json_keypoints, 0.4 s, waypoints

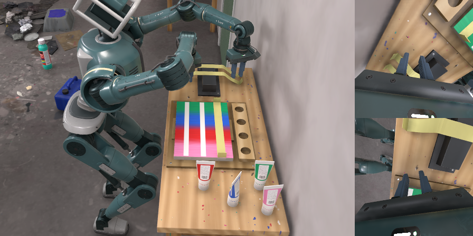R 341 -3 94, -1 15 -99, 90 43 6, 26. L 559 50 95, -2 -2 -100, -90 -44 3, 26. Base. Camera 345 -1282 957, -2 77 -64, 100 4 1
{"right": {"points": [341.3, -20.7, 212.9, 319.8, -12.5, 92.9, 361.5, 7.2, 95.6]}, "left": {"points": [561.7, 52.2, 215.0, 538.3, 40.3, 95.6, 579.9, 60.5, 94.4]}, "base": [0.0, 0.0, 0.000]}

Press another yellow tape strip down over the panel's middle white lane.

{"right": {"points": [285.7, 87.2, 196.1, 272.4, 110.2, 76.8, 318.5, 111.5, 80.9]}, "left": {"points": [594.2, 118.6, 199.8, 567.7, 117.8, 80.5, 613.9, 119.7, 79.2]}, "base": [-0.1, -0.1, 0.000]}
